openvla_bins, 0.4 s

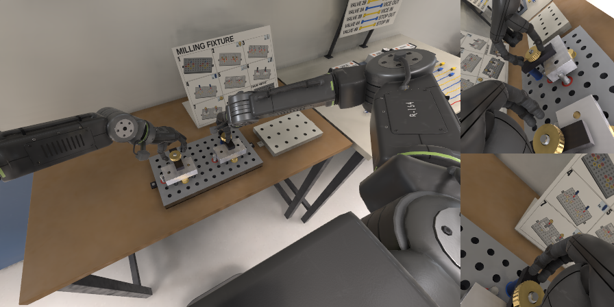R -19 -65 667, -1 61 79, -39 -73 56, 39, tips 14 13 105, 20 64 106, 5 64 105, -8 33 55, -18 33 50. L -173 -1 610, 0 61 79, -74 54 -41, 44, tips 12 -11 104, 20 -68 105, 5 -68 106, -8 -34 56, -18 -33 50. Base. Camera 585, 0 -61 -79

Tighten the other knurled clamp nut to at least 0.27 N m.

129 124 122 128 108 100 141 128 124 128 128 131 128 128 131 128 128 128 128 128 128 128 92 125 64 130 90 81 140 128 128 128 128 128 128 128 128 128 128 128 128 128 128 128 128 128 128
